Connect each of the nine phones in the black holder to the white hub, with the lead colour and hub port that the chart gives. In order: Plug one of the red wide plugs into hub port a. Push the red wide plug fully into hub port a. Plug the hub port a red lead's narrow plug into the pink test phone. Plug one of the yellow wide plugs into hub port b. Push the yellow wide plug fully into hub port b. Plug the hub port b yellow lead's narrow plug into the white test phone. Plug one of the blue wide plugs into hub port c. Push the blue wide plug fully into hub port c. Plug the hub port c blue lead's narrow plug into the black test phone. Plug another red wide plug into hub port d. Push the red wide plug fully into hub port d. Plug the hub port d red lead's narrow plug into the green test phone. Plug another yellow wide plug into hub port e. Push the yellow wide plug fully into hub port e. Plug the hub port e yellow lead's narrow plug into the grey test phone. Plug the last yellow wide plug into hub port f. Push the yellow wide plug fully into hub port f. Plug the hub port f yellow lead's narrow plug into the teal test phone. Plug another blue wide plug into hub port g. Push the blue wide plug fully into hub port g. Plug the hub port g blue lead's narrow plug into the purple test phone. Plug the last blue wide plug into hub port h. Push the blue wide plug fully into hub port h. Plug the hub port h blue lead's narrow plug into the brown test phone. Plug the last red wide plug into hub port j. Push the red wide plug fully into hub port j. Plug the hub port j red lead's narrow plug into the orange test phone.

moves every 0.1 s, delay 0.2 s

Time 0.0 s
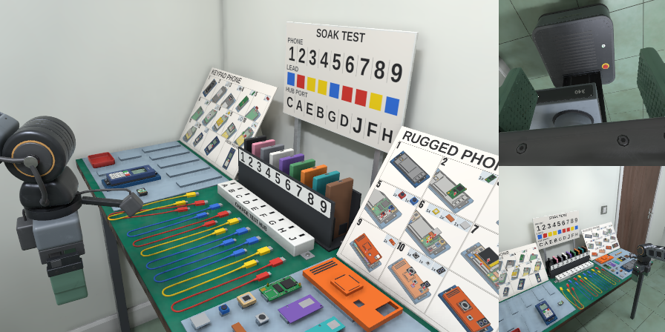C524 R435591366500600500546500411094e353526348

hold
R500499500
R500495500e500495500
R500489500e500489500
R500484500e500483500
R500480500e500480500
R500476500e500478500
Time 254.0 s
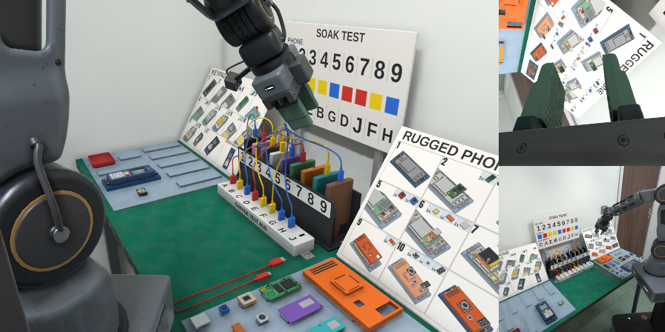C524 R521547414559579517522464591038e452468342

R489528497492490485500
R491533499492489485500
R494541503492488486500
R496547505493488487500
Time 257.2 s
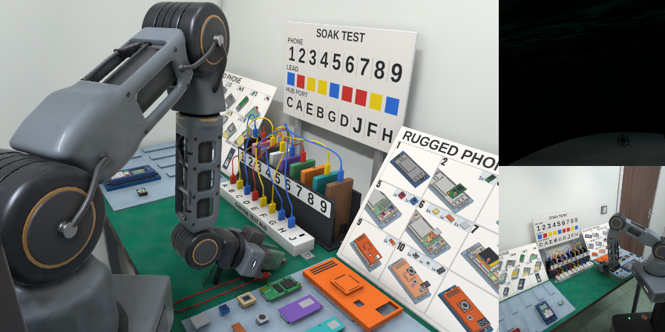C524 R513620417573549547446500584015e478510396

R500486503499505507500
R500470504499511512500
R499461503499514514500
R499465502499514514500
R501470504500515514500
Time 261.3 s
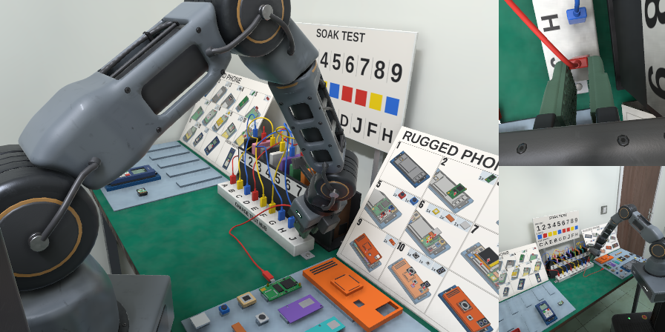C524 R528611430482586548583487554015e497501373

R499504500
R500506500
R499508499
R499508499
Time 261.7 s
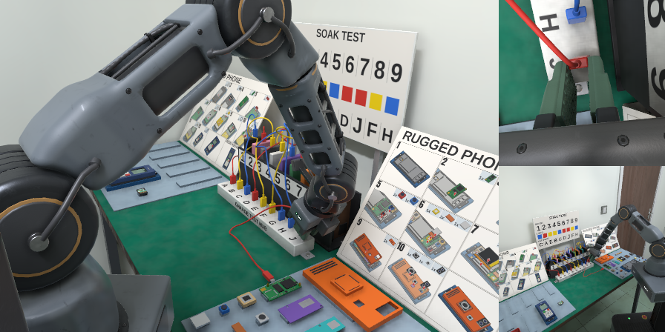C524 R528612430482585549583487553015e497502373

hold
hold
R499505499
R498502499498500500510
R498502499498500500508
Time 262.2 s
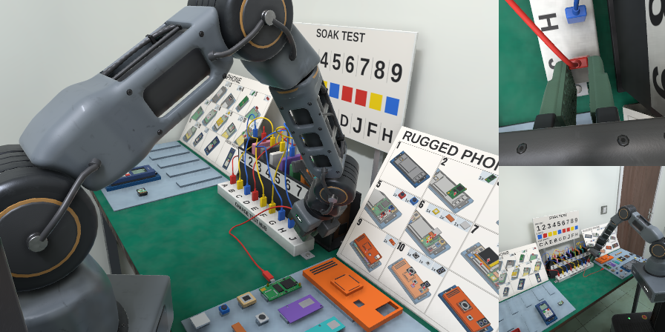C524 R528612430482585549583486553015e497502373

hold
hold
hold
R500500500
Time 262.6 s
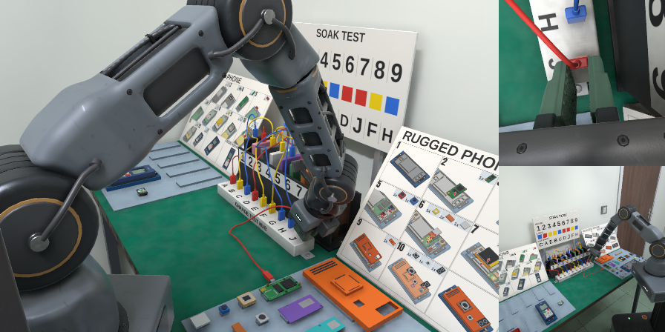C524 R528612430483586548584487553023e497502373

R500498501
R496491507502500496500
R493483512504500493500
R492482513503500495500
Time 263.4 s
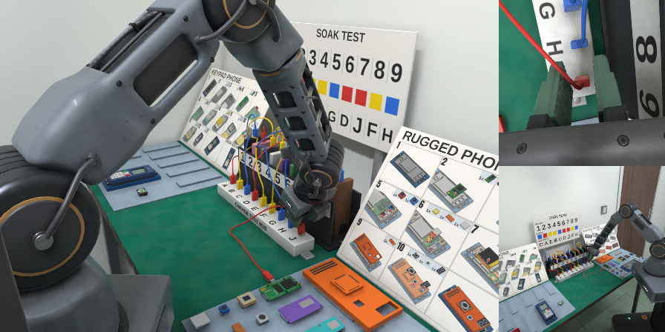C524 R525605435488585552582479553023e492496374

R502503501
R503504501
R502506501
R501509501
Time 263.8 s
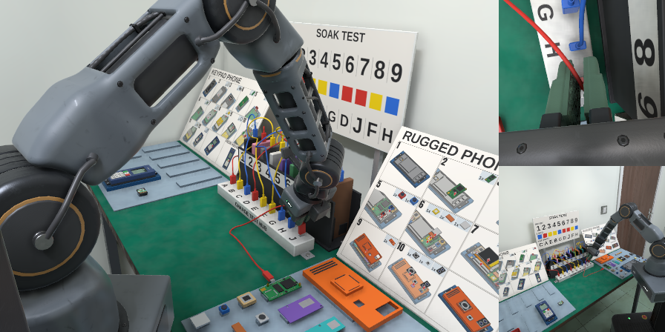C524 R525606435488585552582479553008e492497374

R501511502
R500513502
R500511501
hold
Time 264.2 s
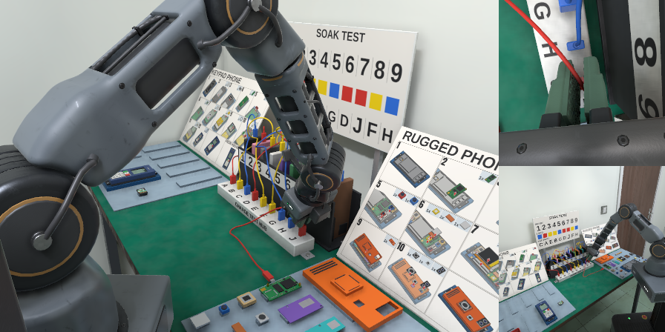C524 R526608435488585552582479553008e493499375

R500511502
hold
hold
R499504501500500500520
R498497500
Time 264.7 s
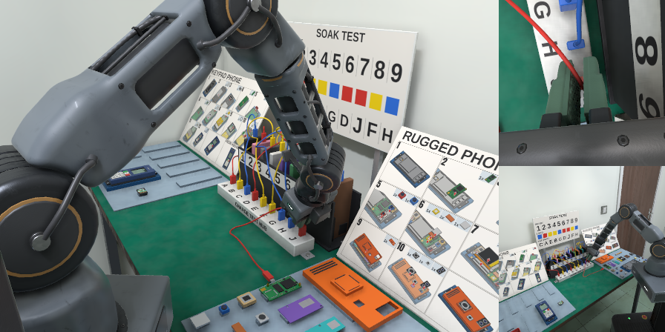C524 R526608435488585552582479553008e493499375

R499491495
R499486488499500500524
R496486484492500498500
R491488483485501497500
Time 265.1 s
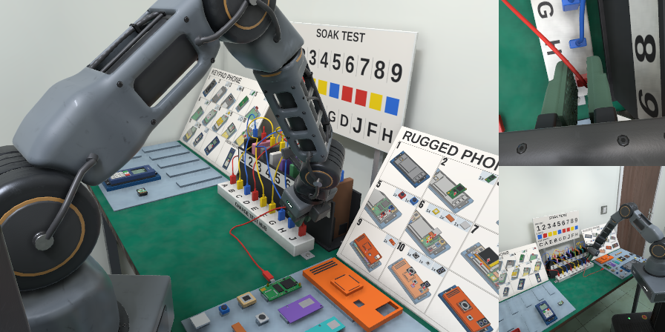C524 R525604432489586550582480553027e492495372

R489489483482502495500
R489491482481502495500
R490494482481501494500
R490495483481501494500
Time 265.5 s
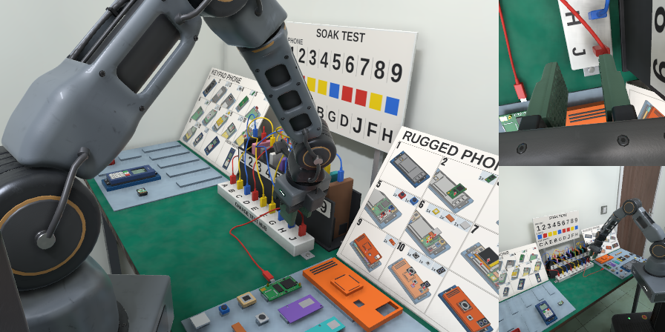C524 R521599424496596527582488555032e485488371

R490496483481501494500
R491498483480501493500
R491500484481500492500
R492500485481500492500
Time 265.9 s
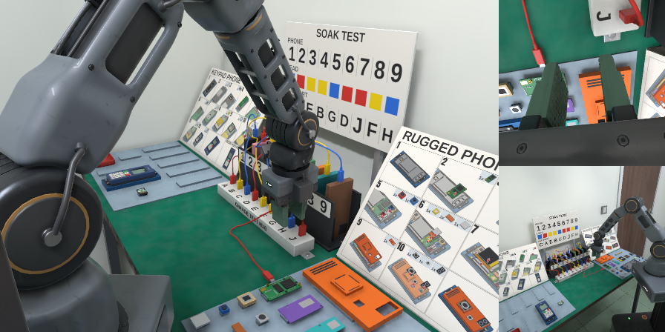C524 R518598418504600504582494557032e479486372

R493501486482500491500
R493503487482501491500
R493504488482501491500
R494504489482500491500
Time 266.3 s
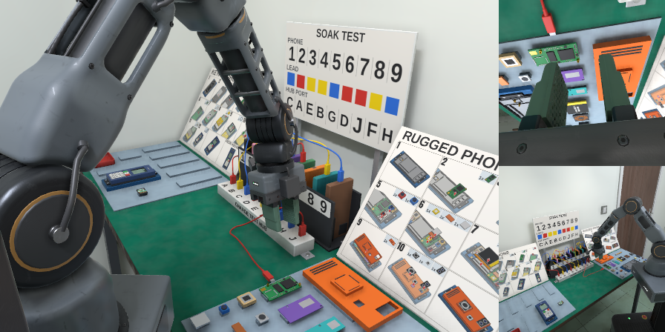C524 R514599411518595475582499557032e475487376

R494505490483500490500
R494507491483501490500
R495507493483501489500
R495508494483500489500
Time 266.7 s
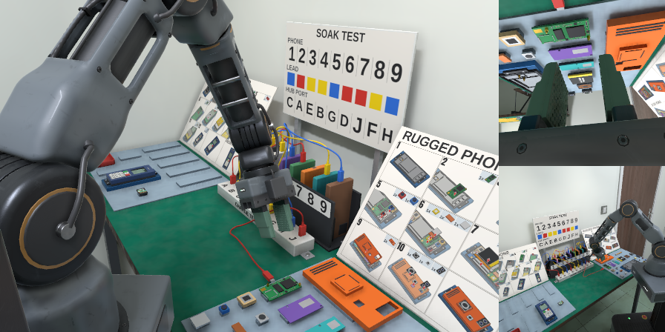C524 R512601407531582453582501557032e473492384

R495509495484501489500
R496509497484501490500
R497510498484501490500
R497510499484501489500
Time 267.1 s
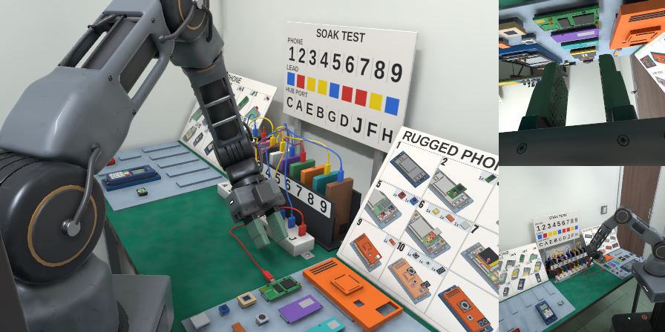C524 R510604405541566437583501556032e471501393

R497509500487501491500
R499507500491501494500
R500504500495501497500
hold
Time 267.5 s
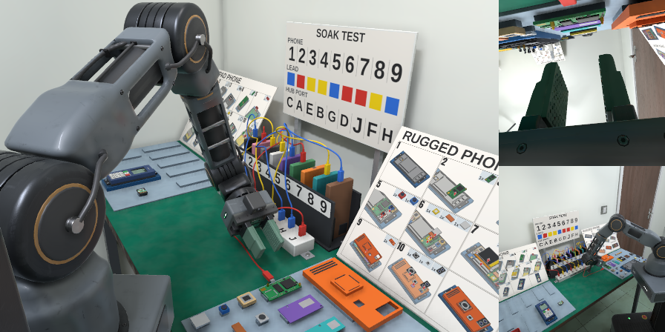C524 R509608405548546425584500554032e471512400

hold
hold
R498516501500501500491
R497531503
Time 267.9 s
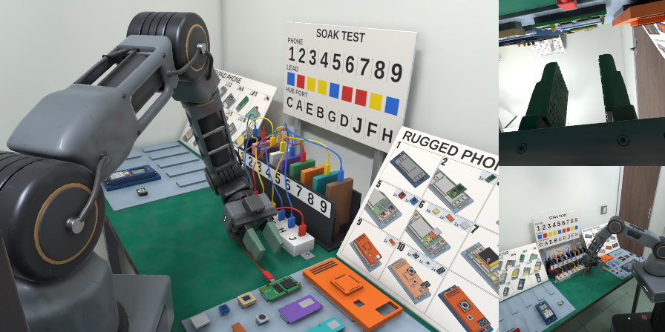C524 R509608405548545425584500554032e471514400

R498530503500501500500
R499519501
R499511500
R500507500
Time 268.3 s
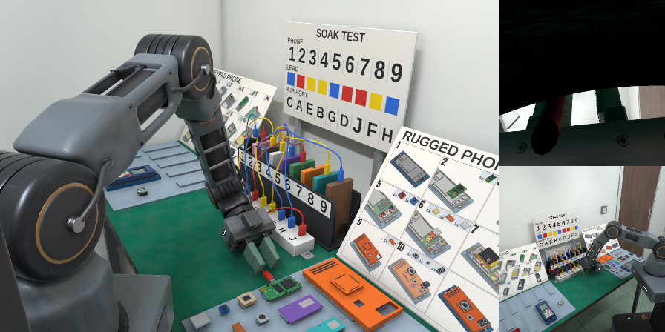C524 R508619406547545424585500553023e471523404

hold
R500504501501500500477
hold
hold
hold
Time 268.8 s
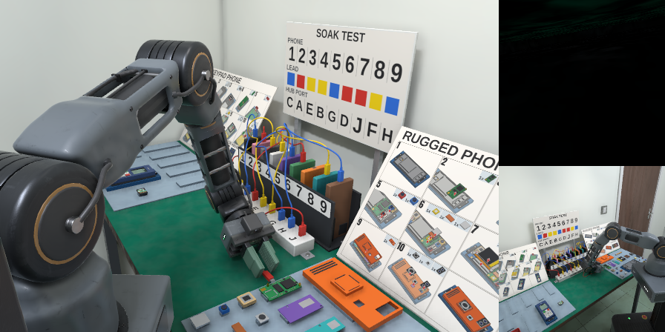C524 R508619406547545424585500553023e471524404

hold
hold
hold
hold
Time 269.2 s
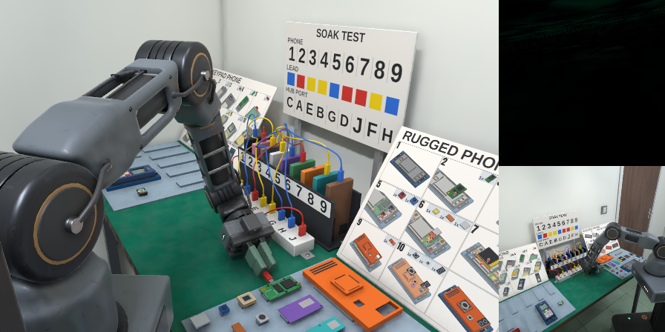C524 R508619406547545424585500552011e471524404

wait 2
R502482501505500502500
R502460501509500505500
R500446501513500508500
R499447501515500509500
R499448504516500510500
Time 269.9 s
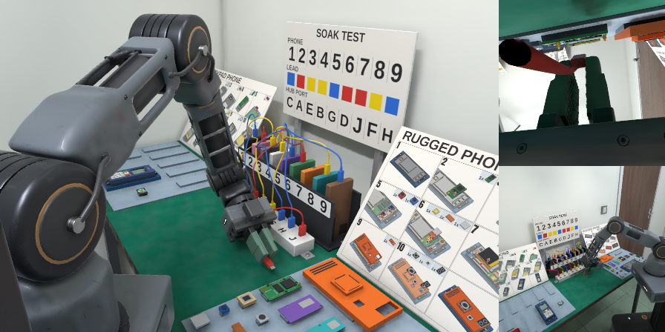C524 R508606407544556430585500553011e470508397

R499448505516500510500
R499448506516500510500
R498449508516500510500
R499450510517500510500
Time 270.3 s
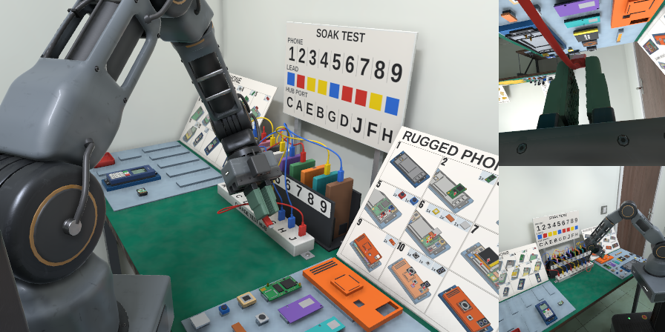C524 R508584409534577446585500553011e467486380

R499452511516500510500
R503456514516500510500
R506460517517500511500
R511467521517500511500
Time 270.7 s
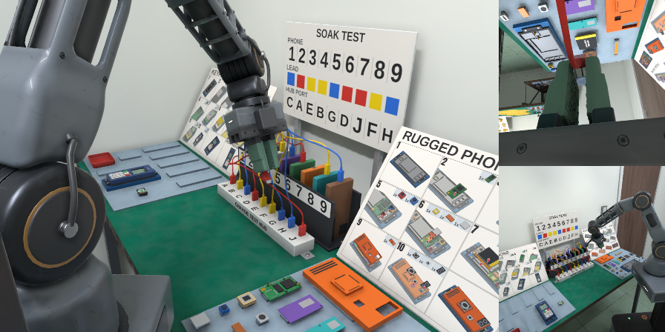C524 R508562414520593469585500553011e463476365

R515473524517499510500
R519479528516499510500
R523484531517500510500
R528491535517500510500
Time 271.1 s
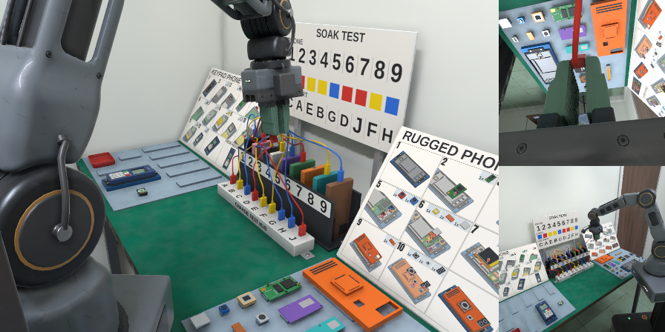C524 R514551425504600492584501554011e466475362

R531496537517500510500
R532501537517500510500
R530505535517500510500
R527508531517500509500
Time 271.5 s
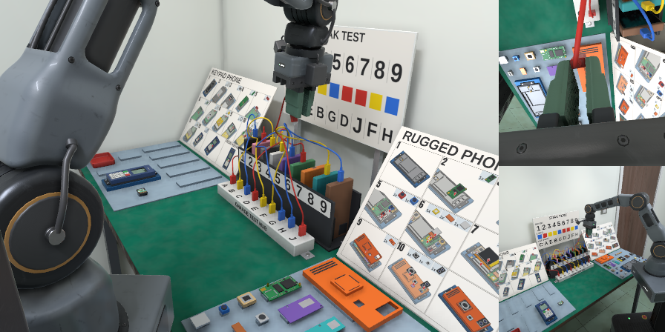C524 R527549441489598516584501554011e477482369

R524513528515500508500
R520524527510500505500
R516538525
R508549518
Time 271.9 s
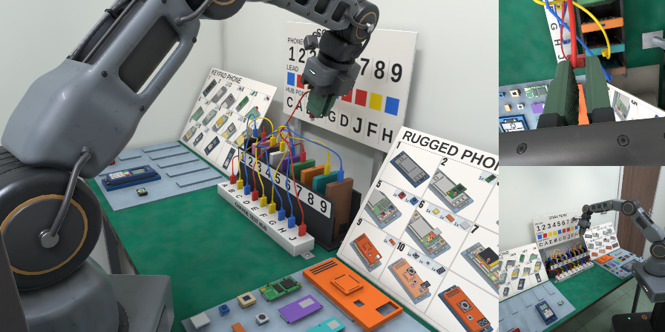C524 R536555451479592532584500555011e488494375

R501553508
R498546502
R499534500
R500518500
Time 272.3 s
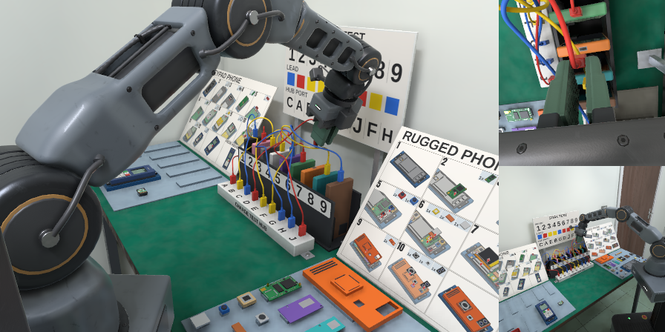C524 R537574456479592533584499554011e492503381

hold
R499501500
R499501500
hold
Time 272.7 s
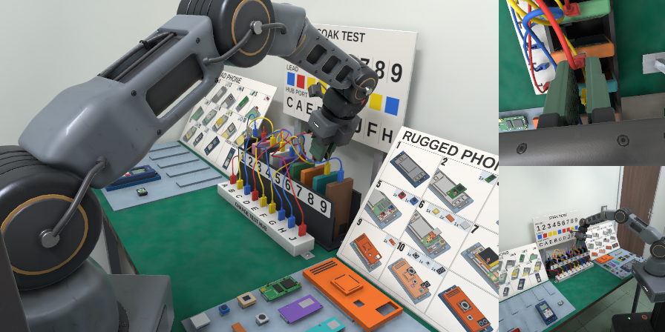C524 R537579456479592533584499554011e493505381

R500504500
R500508500
R500508501
R500506500
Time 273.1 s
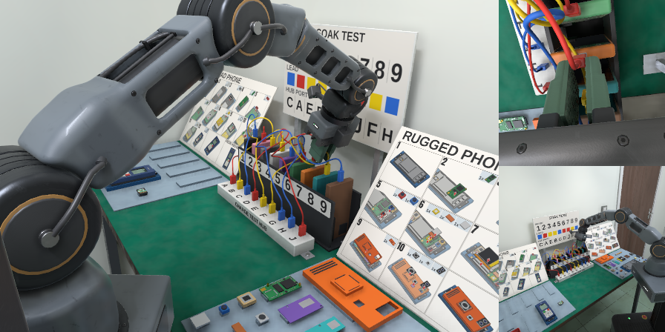C524 R537581456479592533584499554011e493506382

R499506500
R499507499
R498507499
R498508498
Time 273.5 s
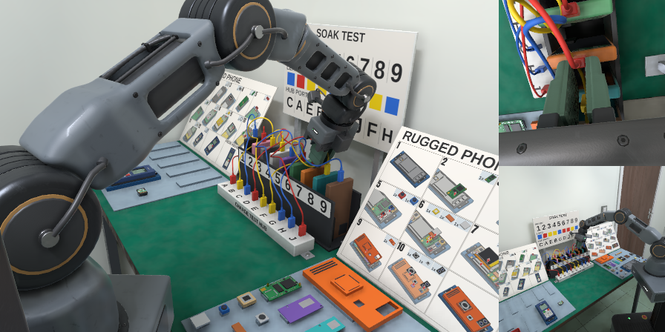C524 R537583456479592533584499554011e493506382

R500509499499500501500
R502511500
R502512500
R500512499
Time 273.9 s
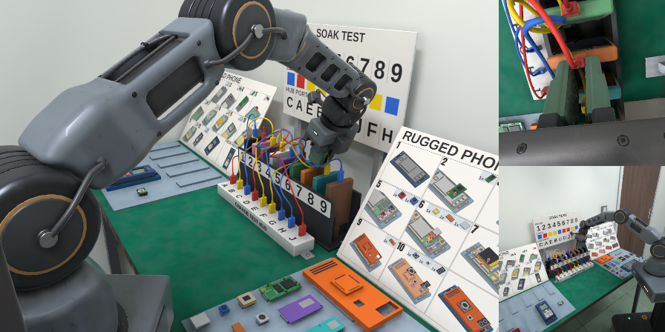C524 R537583456478591534584500554011e494507382

R499510499
hold
R499509499
hold
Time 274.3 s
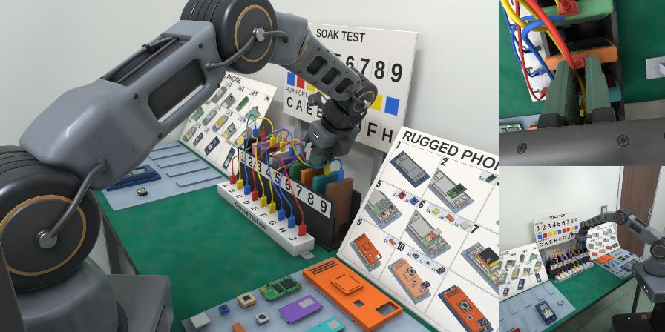C524 R537584456479591535584499554011e494507382

R499508499
R499506499
R499502500
R499499500
R500497500
hold
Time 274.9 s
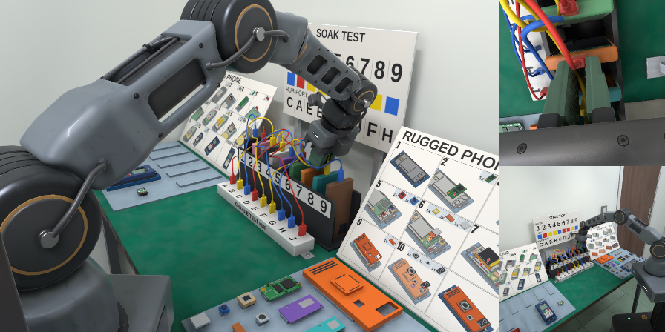C524 R537584456479592533584500554011e494507382

R500497499
hold
hold
R500503499
R500508499
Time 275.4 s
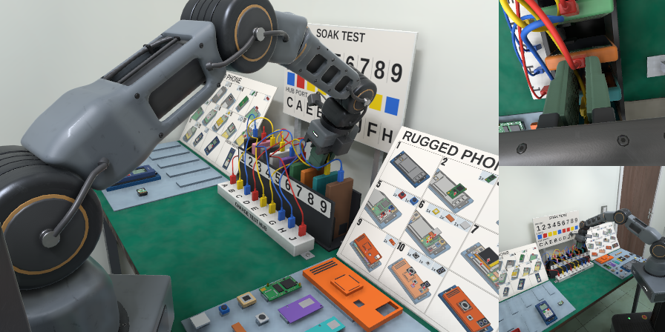C524 R537584456479592533584500554011e493507382

R500509499
hold
hold
R500506500
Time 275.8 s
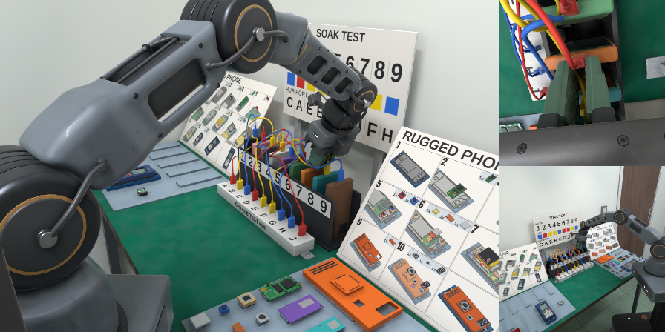C524 R537584456479591535584499554011e494507382

R500503500498500500510
R500502500498500500509
hold
hold
hold
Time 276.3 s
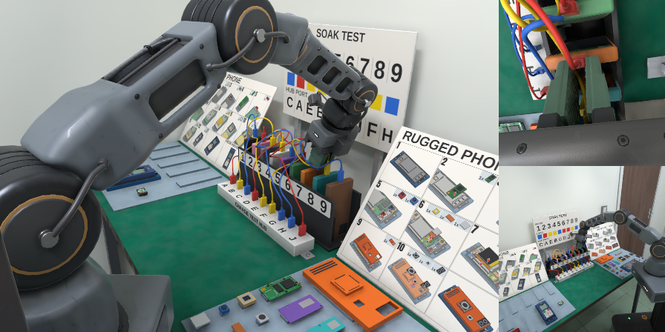C524 R537584456478592533584500554015e494507382

hold
R500498499
R501489497
R503476495500500500508
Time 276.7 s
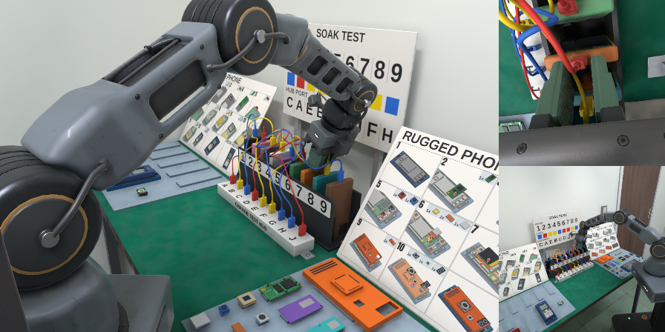C524 R537584456479592533584500554020e494507382

R503461492
R502452490
R500447488
R496449486500500499500
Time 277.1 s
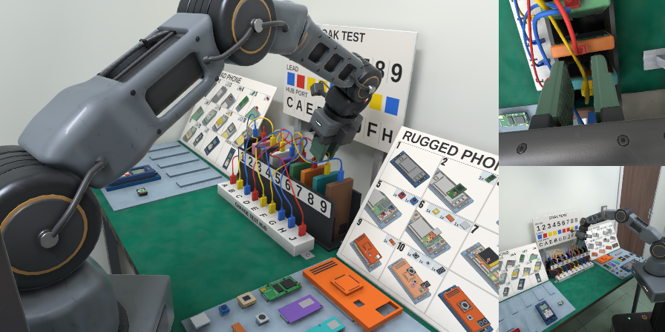C524 R538572453479592533584500554020e492501378

R491455484498503498500
R486463483496506496540
R482473483495510493540
R479482483494512491540
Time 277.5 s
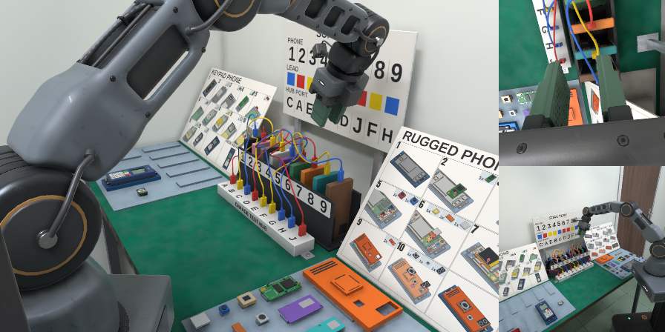C524 R535550446483593532586498550037e485489371

R475489483493513490540
R472494484494514489539
R469498485495515488500
R468499485497515489500
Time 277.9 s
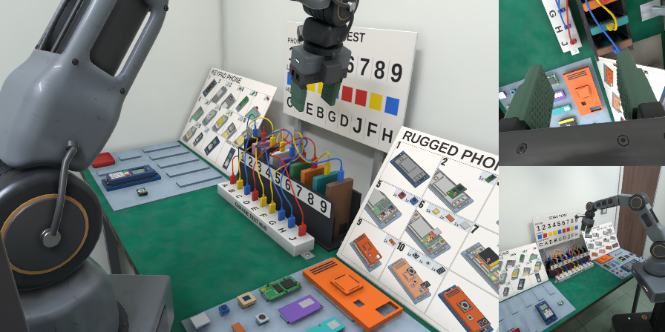C524 R527545440500597526593490536068e471477363

R467500487499515489500
R465501489501515490500
R464502492503515491500
R465504494506516492500
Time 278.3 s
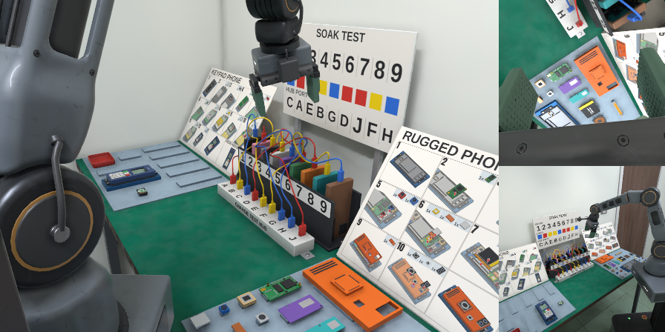C524 R512545433524595521595473513094e459471354

R466506498508516494500
R467508501510515495500
R470511504511514497500
R474514506512514499500
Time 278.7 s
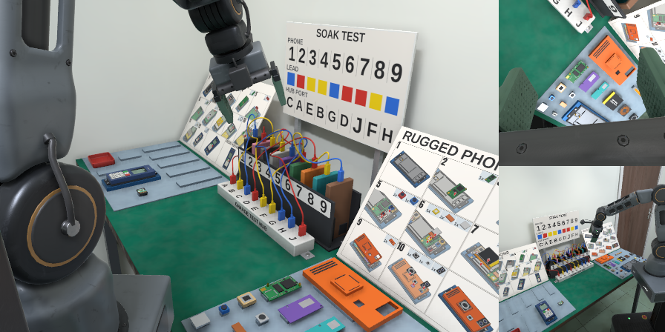C524 R499547432537590523593464491094e451468347

R477518509513513500500
R479521510513512501500
R481522512512512502500
R483523513512512502500
